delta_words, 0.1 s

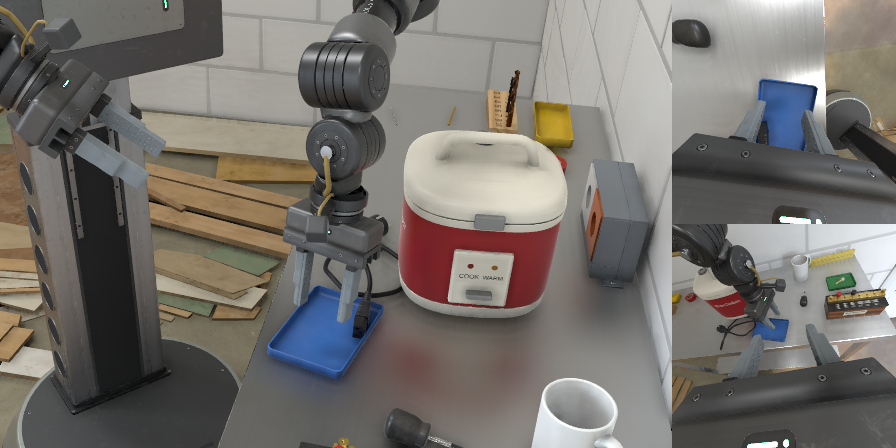R -187 447 803, 82 57 -7, -8 0 -100, 60. L 10 664 841, -10 98 -17, -87 0 50, 52. Camera 1606, 2 54 84, 100 -4 0

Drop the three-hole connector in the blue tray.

R left 1 near 1 L left 12 down 10 near 19 tipaway 1 ccw 2
